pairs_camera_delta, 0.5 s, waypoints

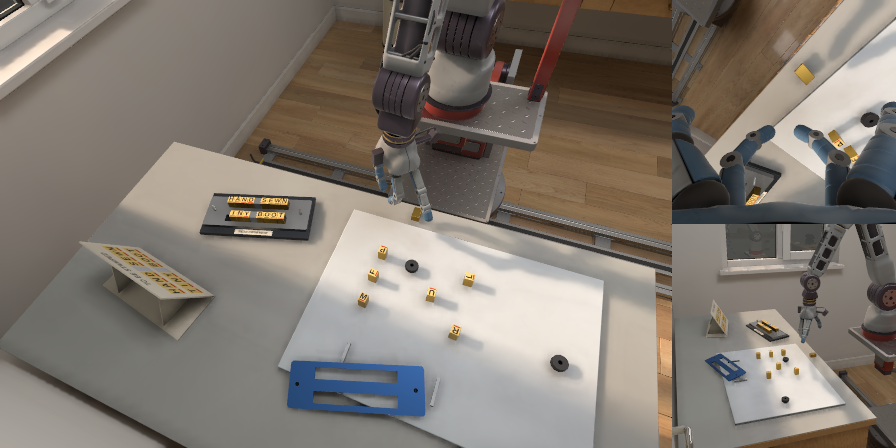R 128 -76 864, 8 56 82, 39 74 -55, 126, tips 18 -98 131, 18 104 128, -18 19 146, -18 -19 147. Camera 758, -8 -57 -82

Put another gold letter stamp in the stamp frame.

position x=+63 y=-1 z=+15 rotation rx=-3.8 ry=-23.6 rz=-34.4 index index_x=+0 index_y=+0 index_z=+1 middle middle_x=+0 middle_y=+0 middle_z=+0 ring ring_x=+0 ring_y=+0 ring_z=+0
